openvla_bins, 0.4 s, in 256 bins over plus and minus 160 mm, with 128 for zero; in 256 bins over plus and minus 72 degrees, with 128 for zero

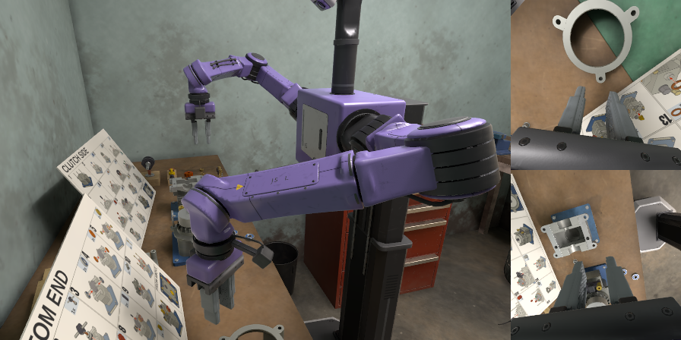R -179 -102 1066, 1 94 34, 99 -7 15, 30. L -65 249 574, 2 94 34, -54 30 -78, 31. Base. Camera 534, -1 -94 -34

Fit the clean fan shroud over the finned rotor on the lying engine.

128 79 182 128 117 124 81 128 144 129 128 112 123 84 128 128 128
